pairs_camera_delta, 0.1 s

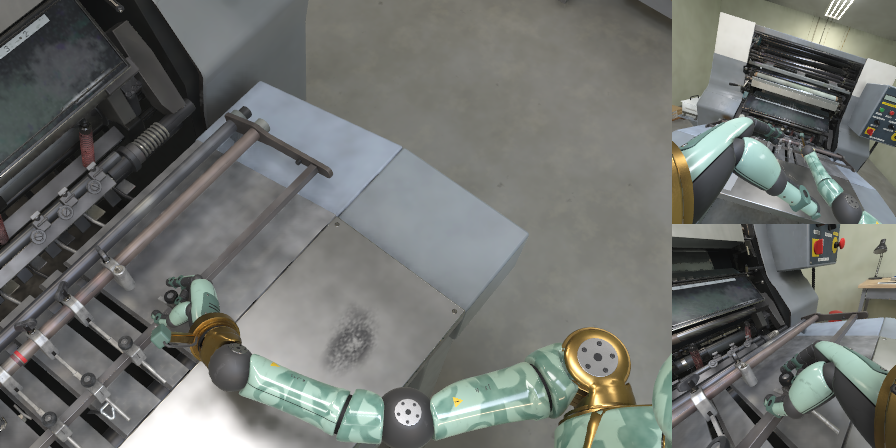R -233 106 1208, -75 12 64, 31 -80 51, 22, tips 13 19 104, 13 72 108, 5 36 61. L 28 342 759, 16 -56 81, 98 22 -4, 81, tips 13 10 103, 18 -89 104, 3 -89 105. Camera 2176, 2 -47 -88

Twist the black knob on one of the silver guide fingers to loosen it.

R: position x=+0 y=-1 z=+1 rotation rx=+0.0 ry=-0.1 rz=+0.0 grip=-22 thumb thumb_x=+2 thumb_y=+24 thumb_z=-8 index index_x=+2 index_y=-24 index_z=-4 middle middle_x=+0 middle_y=+0 middle_z=-3 | L: position x=+0 y=-1 z=+1 rotation rx=+0.1 ry=+0.0 rz=-0.1
